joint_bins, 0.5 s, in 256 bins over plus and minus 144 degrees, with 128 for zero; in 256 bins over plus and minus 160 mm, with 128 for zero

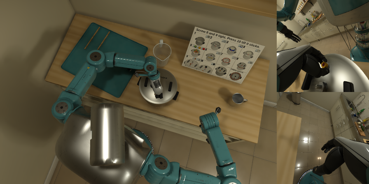R joints 56 76 -52 127 78 -115 163, 330 -381 237, 14 27 -95, -41 -86 -30, 66, tips 15 7 124, 21 88 125, 4 88 125. L joints 83 13 -92 79 114 -65 -64, 406 -38 187, 1 1 -100, 53 85 2, 21, tips 14 -29 124, 24 -65 126, 6 -65 126. Torso joints 418. Base. Camera 60 -191 1395, 23 19 -95, 51 -86 -5

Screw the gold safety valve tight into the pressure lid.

128 128 128 128 128 128 128 175 128 128 128 128 128 128 128 128 128 138 133 114 147 99 151 190 78 128 130 128 128 125 128 128 125 127 129 128 128 128
